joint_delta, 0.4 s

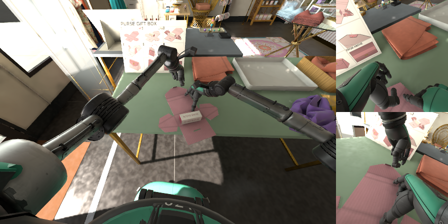R joints 65 38 -70 91 59 -47 39, 574 -42 812, -10 32 -94, 95 32 1, 72, tips 13 -14 122, 16 103 125, 6 44 74, -10 40 66, -21 39 60. L joints 66 3 -38 53 37 -72 35, 668 -3 853, -22 -33 -92, -97 2 22, 18, tips 17 -24 106, 17 -69 108, 6 -44 74, -10 -40 66, -21 -39 59. Torso joints 227. Base. Camera 141 10 1269, 60 9 -80, 13 -99 -2

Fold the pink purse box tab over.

R474504508546380471652498t504503501i499505498m500500500r500500500l500500500 L501500500498500500500500t500499500i500501500m500500500l501500500 B500500500
